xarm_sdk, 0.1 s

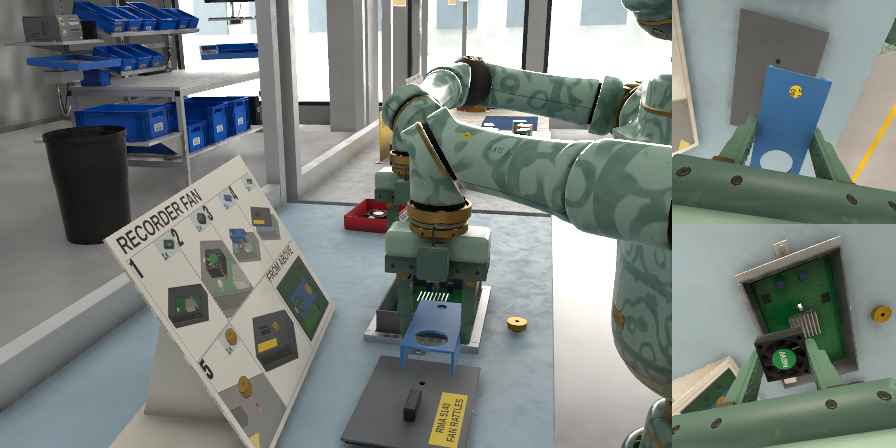R 479 -12 998, 0 -1 -100, -97 24 0, 49. L 442 299 1004, 1 -1 -100, -99 16 -1, 57. Camera 449 990 1350, 14 -94 -30, -99 -14 -3
right.set_servo_cartesian([479.1, -11.7, 998.3, 179.9, -0.6, -104.1])
right.set_gripper_position(377)
left.set_servo_cartesian([442.2, 299.2, 1004.3, -179.5, -0.4, -98.9])
left.set_gripper_position(442)

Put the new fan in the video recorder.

right.set_servo_cartesian([460.1, 30.4, 981.1, 179.6, -0.2, -100.8])
right.set_gripper_position(317)
left.set_servo_cartesian([442.1, 299.4, 1004.3, -179.5, -0.4, -98.9])
left.set_gripper_position(396)
